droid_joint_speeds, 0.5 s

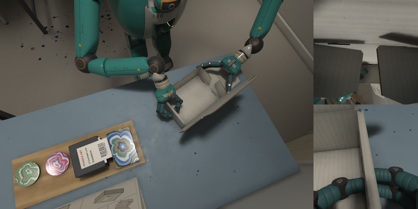R joints 35 36 -37 114 11 -79 139, 528 -162 25, 70 3 -71, 7 -100 3, 6, tips 0 -9 127, 12 13 131, -12 15 131. L joints 63 60 -76 95 -39 28 10, 479 69 45, 14 -85 -50, 99 16 1, 126, tips 0 93 134, 12 -87 138, -12 -93 134. Torso joints 479. Base. Camera 671 -354 742, -28 20 -94, 47 88 4

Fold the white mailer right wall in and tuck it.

[0.01, -0.07, 0.00, -0.01, -0.11, -0.12, 0.09, 1.00, 0.000, 0.000, 0.000, 0.000, 0.000, 0.000, 0.000, 0.000, 0.000, 0.06, -0.23, 0.12, -0.54, 0.09, 0.56, -0.26, 0.00, 0.000, 0.000, 0.000, 0.000, 0.000, 0.000, 0.000, 0.000, 0.000, 0.000, 0.000, 0.000, 0.000]
